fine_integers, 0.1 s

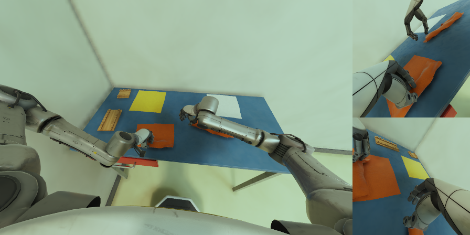R 587 -6 215, 1 0 -100, 67 74 1, 40, tips 14 23 134, 25 79 135, 7 79 136, -11 79 131. L 428 199 182, 3 -1 -100, -96 28 -3, 13, tips 16 -37 134, 25 -64 135, 6 -67 135, -11 -67 132. Base. Head 6 50. Camera 132 10 796, 64 7 -77, 11 -99 0
58733,-566,21509,11198,29265,65,3978,1397,2273,13433,2488,7867,13548,680,7874,13564,-1114,7909,13112,42771,19854,18160,-18777,25016,-394,1273,1637,-3695,13354,2462,-6449,13480,641,-6727,13462,-1140,-6693,13151,0,0,0,1055,8737

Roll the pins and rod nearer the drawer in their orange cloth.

58754,-590,21477,11200,29272,74,4004,1438,2328,13438,2484,7813,13546,676,7820,13560,-1110,7915,13108,43831,19460,18167,-19918,24686,343,2122,1537,-2995,13454,2462,-7049,13580,641,-7127,13562,-1140,-7193,13151,-1,2,1,1072,8739
